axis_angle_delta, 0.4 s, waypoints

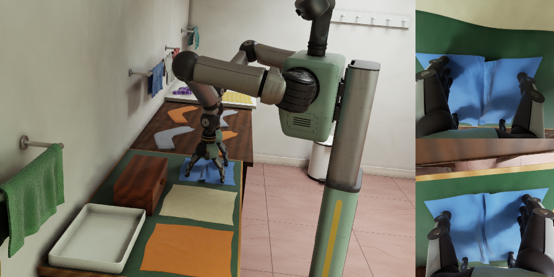R 456 -147 18, 0 1 -100, -96 -27 0, 126, tips 0 -75 145, 23 73 146, 0 74 147, -23 73 147. L 411 27 18, 0 0 -100, 96 28 0, 126, tips 0 73 145, 23 -71 146, 0 -72 147, -23 -72 147. Base. Camera -126 1535 733, 32 -89 -33, -93 -36 8

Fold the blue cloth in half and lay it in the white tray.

right position: 0.3 0.1 0.8; rotation: 0.55 -0.83 -0.09 0.2; thumb: 0.0 0.1 0.0; index: 0.0 0.0 0.0; middle: 0.0 0.0 0.0; ring: 0.0 -0.1 0.0
left position: 0.1 -0.2 0.7; thumb: 0.0 0.1 0.0; index: 0.0 -0.1 0.0; middle: 0.0 0.0 0.0; ring: 0.0 0.0 0.0
base: 0.0 0.0 0.0
